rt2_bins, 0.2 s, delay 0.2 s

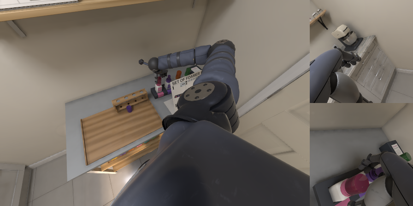R 421 -563 165, 0 0 -100, 15 -99 0, 68, tips 15 5 124, 24 88 125, 6 88 125, -10 40 66, -21 39 60. L 429 420 391, 32 11 -94, -88 -32 -34, 96, tips 15 12 123, 21 -106 124, 4 -106 125, -13 -107 122, -28 -104 102. Base. Head -54 55. Camera 92 -58 706, 34 -46 -82, -81 -59 0

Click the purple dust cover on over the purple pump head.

0 130 137 153 126 133 150 75 128 128 128 128 128 128 128 128 128 128 128 128 128 128 128 128 128 128 128 128 128 0 128 128 128 128 128 128 128 128 128 128 128 128 128 128 128 128 128 128 128 128
